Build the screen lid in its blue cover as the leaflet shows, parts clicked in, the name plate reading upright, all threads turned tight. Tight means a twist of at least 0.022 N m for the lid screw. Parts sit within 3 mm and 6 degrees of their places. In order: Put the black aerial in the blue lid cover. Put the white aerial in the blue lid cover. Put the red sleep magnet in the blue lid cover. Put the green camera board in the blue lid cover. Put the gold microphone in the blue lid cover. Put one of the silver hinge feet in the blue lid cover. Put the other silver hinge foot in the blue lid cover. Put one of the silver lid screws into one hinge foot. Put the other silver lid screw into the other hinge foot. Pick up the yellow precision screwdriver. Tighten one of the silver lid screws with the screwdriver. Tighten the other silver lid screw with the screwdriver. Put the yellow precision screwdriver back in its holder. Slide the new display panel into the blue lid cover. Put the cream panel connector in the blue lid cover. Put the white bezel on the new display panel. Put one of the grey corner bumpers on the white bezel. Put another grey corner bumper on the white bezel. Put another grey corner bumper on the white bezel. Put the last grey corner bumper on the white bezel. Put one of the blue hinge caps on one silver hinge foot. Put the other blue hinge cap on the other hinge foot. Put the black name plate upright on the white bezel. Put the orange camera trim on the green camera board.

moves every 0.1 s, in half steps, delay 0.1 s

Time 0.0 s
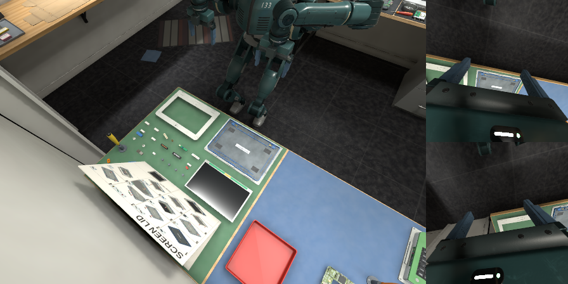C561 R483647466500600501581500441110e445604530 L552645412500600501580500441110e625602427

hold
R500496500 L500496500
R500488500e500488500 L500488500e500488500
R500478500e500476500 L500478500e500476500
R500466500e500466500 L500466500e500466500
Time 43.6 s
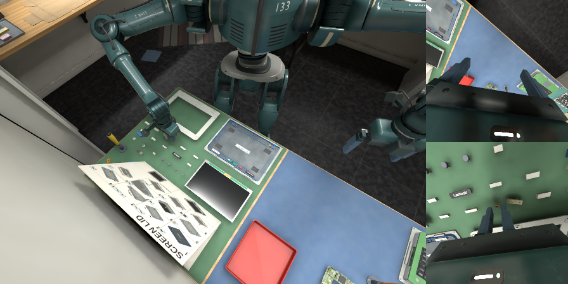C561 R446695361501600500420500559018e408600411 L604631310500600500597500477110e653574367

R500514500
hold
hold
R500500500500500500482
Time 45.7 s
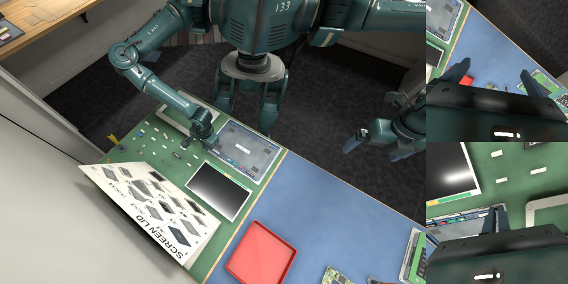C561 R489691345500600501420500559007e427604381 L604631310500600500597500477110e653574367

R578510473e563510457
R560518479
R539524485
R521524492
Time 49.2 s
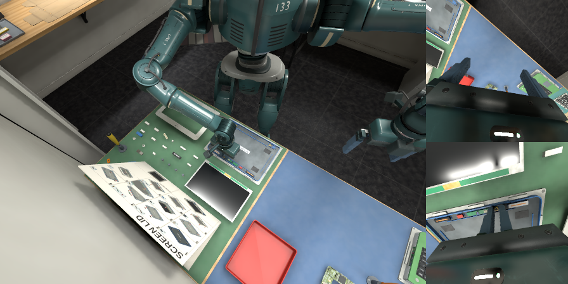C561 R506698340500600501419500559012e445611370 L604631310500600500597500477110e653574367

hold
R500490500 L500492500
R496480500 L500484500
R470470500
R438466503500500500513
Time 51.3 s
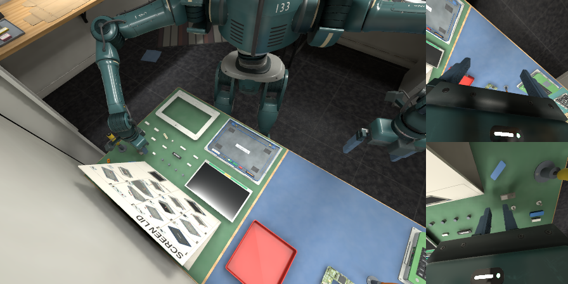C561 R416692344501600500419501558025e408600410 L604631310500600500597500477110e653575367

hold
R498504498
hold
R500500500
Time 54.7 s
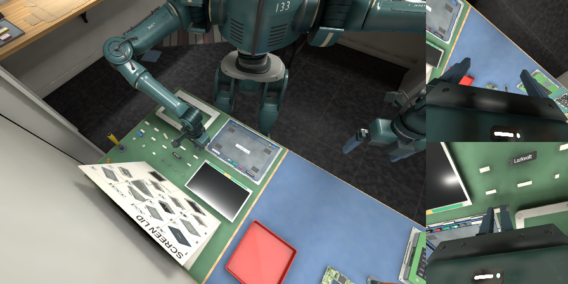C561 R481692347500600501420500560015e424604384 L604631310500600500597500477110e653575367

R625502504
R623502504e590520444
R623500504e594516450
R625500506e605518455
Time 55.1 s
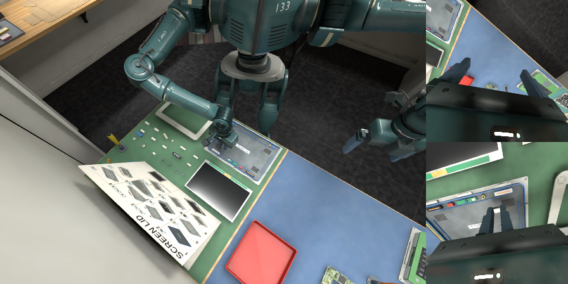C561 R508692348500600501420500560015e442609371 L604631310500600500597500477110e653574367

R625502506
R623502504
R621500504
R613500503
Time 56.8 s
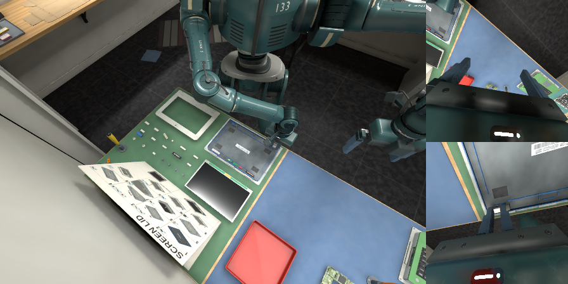C561 R561697350500600501419500559015e490619364 L604631310500600500597500477110e653575367

R500506500
R500506500
hold
hold
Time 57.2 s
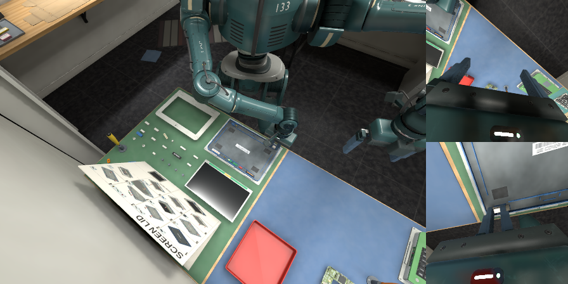C561 R561698350500600501419500559015e490620364 L604631310500600500597500477110e653575367

hold
hold
R500500500500500500510
R500500500500500500505
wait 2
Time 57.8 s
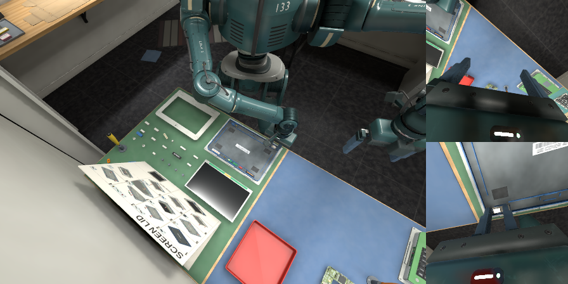C561 R561698350500600501419500559025e490620365 L604631310500600500597500477110e653575367

hold
hold
hold
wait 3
R500492500 L500492500
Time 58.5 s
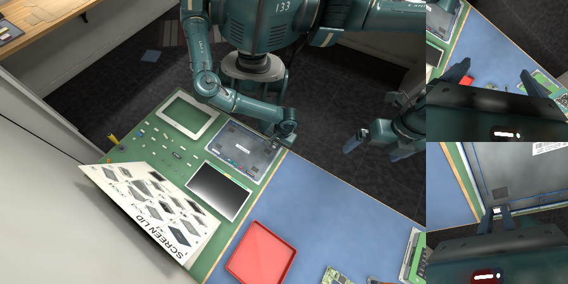C561 R561698350500600501419500559020e490620365 L604631310500600500597500477110e653575367

R494484499500498502500 L500484500
R463482491504488506500
R428484484511480507500
R400486482507486507500
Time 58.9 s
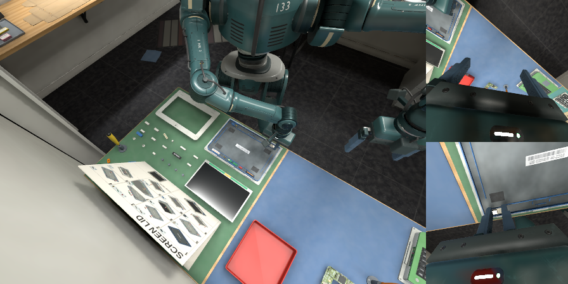C561 R555695349498600503416496554020e488618364 L604629310500600500597500477110e653574367

R384488485500494506500
R379486488497500506500 L500502502
R379486488494502504500
R379488488494504504500e401466516 L500502500
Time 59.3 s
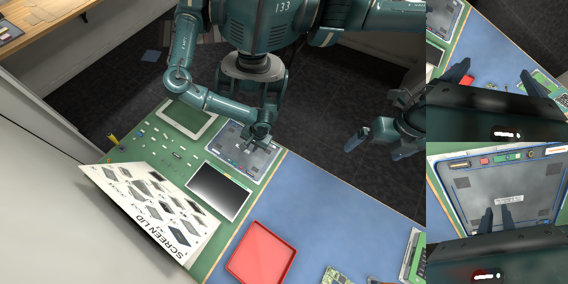C561 R534693346494600503414493551020e469613363 L604629310500600500597500477110e653574367

R379488488495504506500
R379486488495504506500 L500502500
R379486488494504504500
R379486488494504504500 L500502500
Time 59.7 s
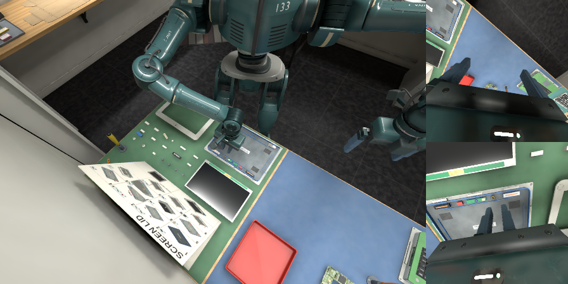C561 R504689343490599498416492554020e447606368 L604629310500600500597500477110e653574367

R377488488494504504500
R379488488494504504500e428470552
R379486488494504504500 L500502500
R381486488494504504500
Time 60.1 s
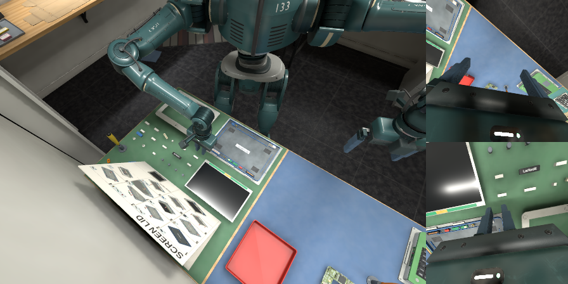C561 R481687341487599494418493556020e429601379 L604630310500600500597500477110e653574367

R379488488493504507500
R377486488493504507500
R379486488492504505500 L500502500
R379486488494504504500e464482555
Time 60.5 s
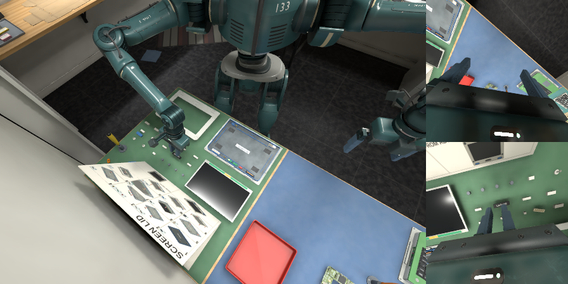C561 R452684338483598489420493559020e417597392 L604630310500600500597500477110e653575367

R379486488494504504500
R379486488492504505500
R381488490492504505500 L500500500
R389488489492504505500
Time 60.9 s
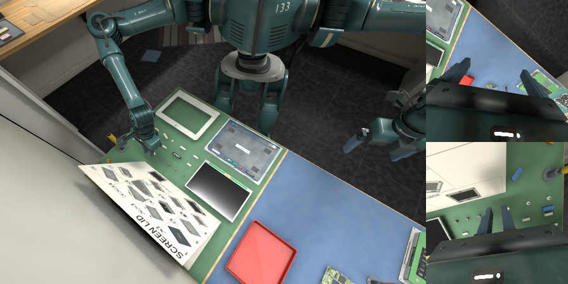C561 R425681335480597485422494562020e410595404 L604630310500600500597500477110e653575367

R405490490494502502500 L500502500
R425492492496502502500
R441494493496502502500e497496508
R441500487492500499500e498498504 L500502500
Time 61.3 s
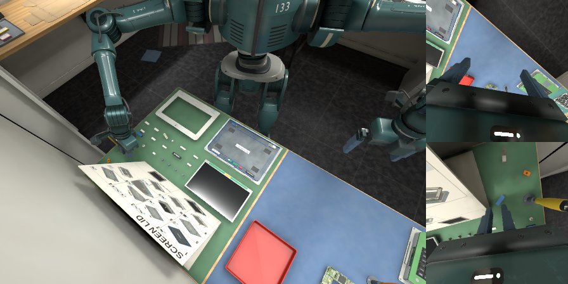C561 R406679333478596481423495563020e407595411 L604630310500600500597500477110e653575367

R432508480488498495500
R438520475487496491500
R449526470489498491500
R461530469494504495500
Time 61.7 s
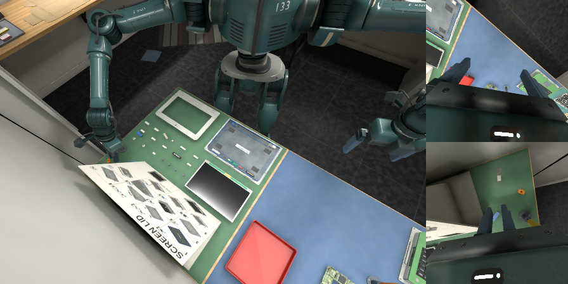C561 R393682328483595474422504562020e407596411 L604631310500600500597500477110e653574367

R466532473500510498500
R468534475502514504500
R470532474503514508500 L500502500
R472530476497514512500
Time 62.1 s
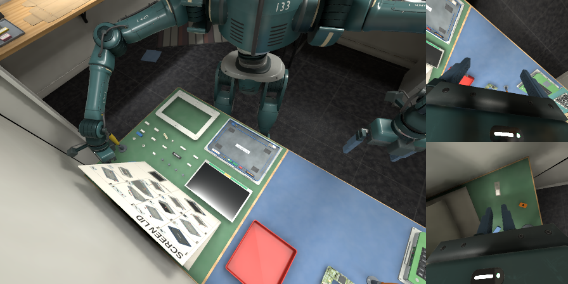C561 R386689322482595475427504568020e411602403 L604631310500600500597500477110e653574367

R474528476493512515500
R476526480491510515500 L500500500
R482520481491506513500
R489510491493504509500
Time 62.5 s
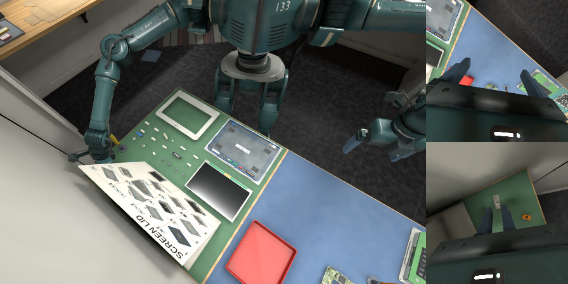C561 R380694317470591472432500574020e416607396 L604631310500600500597500477110e653575367

hold
R498500500
hold
hold
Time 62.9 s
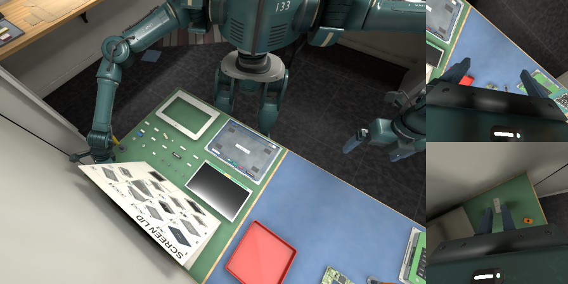C561 R379695317468590471433501575020e417608395 L604631310500600500597500477110e653575367

R491496493496500504500
R483492485495502508500
R483498485495502506500
R489506489496502504500
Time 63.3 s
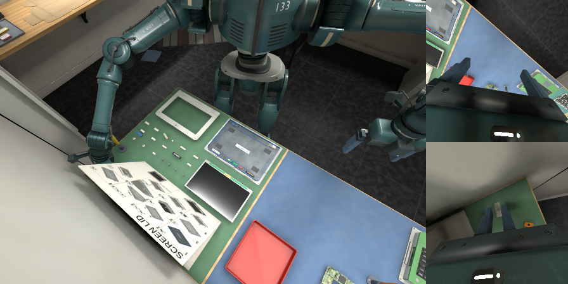C561 R377694315464588469434500575020e418608394 L604631310500600500597500477110e653575367

R494506495
hold
hold
hold
R509496507504496496500
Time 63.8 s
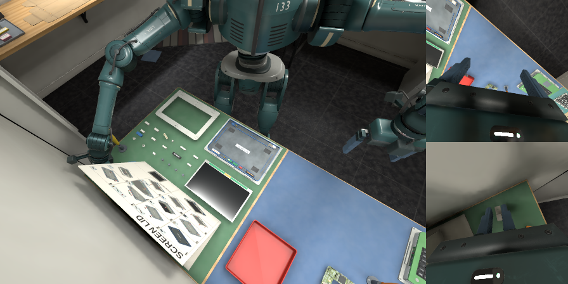C561 R376695314463587468434500576020e419610393 L604631310500600500597500477110e653575367

R517492515505494492500
R515496515505496494500
R511506511504496496500
R506506505502498498500
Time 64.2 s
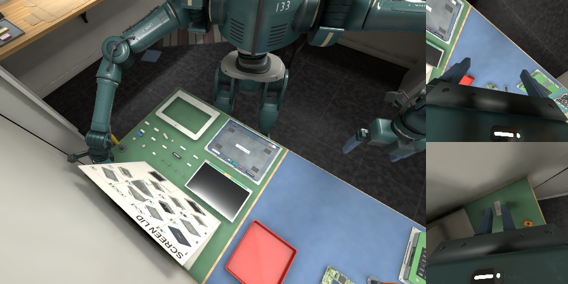C561 R378694316467589469432500574020e417608395 L604631310500600500597500477110e653575367

hold
hold
hold
R500512500500502500500
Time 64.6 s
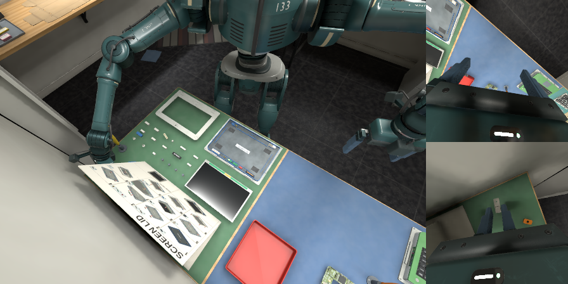C561 R379695317468590470432500573020e417608395 L604631310500600500597500477110e653575367

R500522500
R500526500500502500500
R498520500
R500514500
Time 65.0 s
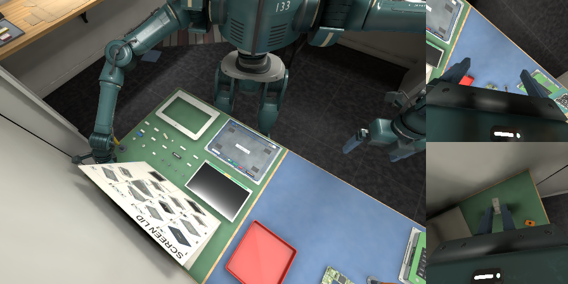C561 R379699317468590470433501574020e418611394 L604631310500600500597500477110e653575367

R500508500
hold
hold
R500500498
R500496498500502500500
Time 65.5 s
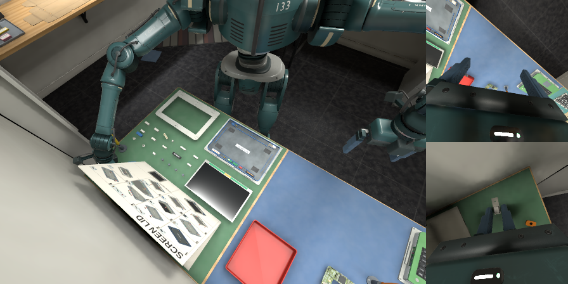C561 R379700317468590470433500574020e419612393 L604631310500600500597500477110e653575367

hold
hold
hold
R500500500500500500480
hold
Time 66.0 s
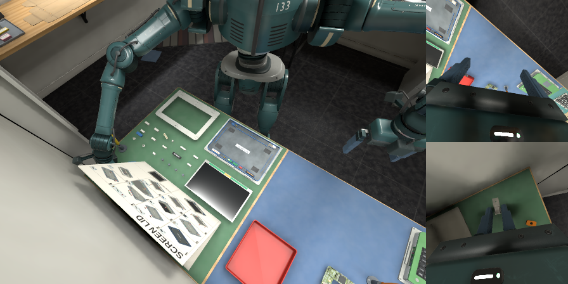C561 R379700316467590471433500575020e419612393 L604631310500600500597500477110e653575367

hold
hold
hold
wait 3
R500490500
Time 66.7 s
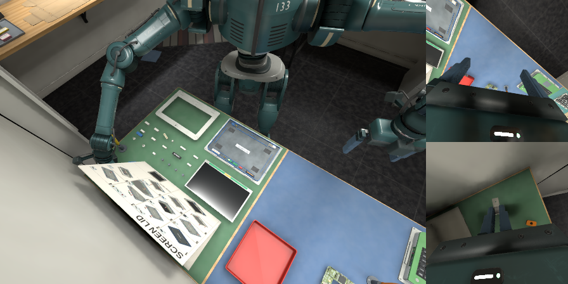C561 R379700316467590471433500575011e419612393 L604631310500600500597500477110e653575367

R502480502500502498500
R507464511498508494500
R516450523495516490500
R525432538495524488500
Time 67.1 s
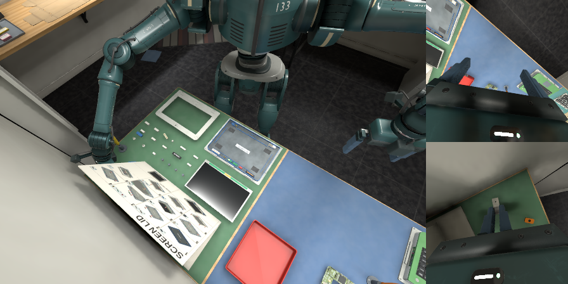C561 R380696317468590471435502576011e416608396 L604631310500600500597500477110e653575367

R538426549497528484500e461438561
R553442562505522486500
R564472573513512489500
R561512579502506502500
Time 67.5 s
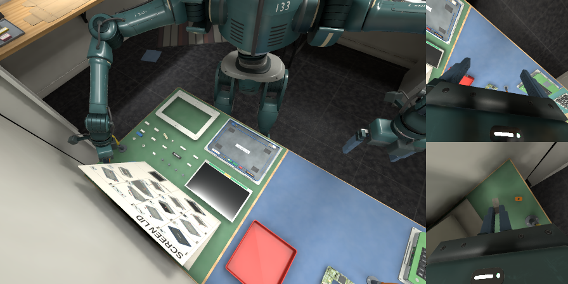C561 R388682327472593474450509586011e408596408 L604631310500600501597500477110e653575367

R553542580487500515500
R544558573487488515500
R535560563497478510500
R524554552509474507500
